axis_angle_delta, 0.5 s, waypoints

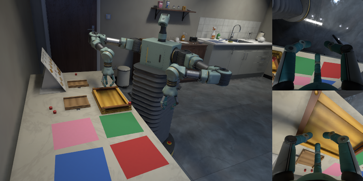R 383 -231 97, 0 1 -100, 50 87 1, 34, tips 0 -25 146, 21 13 146, -21 13 146. L 380 297 118, 0 -1 -100, -26 97 0, 42, tips 0 29 147, 25 -15 147, -25 -14 147. Base. Camera 1347 702 693, -75 -51 -43, -59 80 9

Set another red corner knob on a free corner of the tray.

right position: -3.5 -20.2 0.0; rotation: -0.92 0.36 -0.16 0.4; gripper: 3.4; thumb: 0.0 0.0 0.0; index: 0.0 0.0 0.0; middle: 0.0 0.0 -0.1
left position: 0.0 -0.1 0.0; rotation: 1.00 -0.01 -0.09 0.1; gripper: 4.2; thumb: 0.0 0.0 0.0; index: 0.0 0.0 0.0; middle: 0.0 0.0 0.0
base: 0.0 0.0 0.0
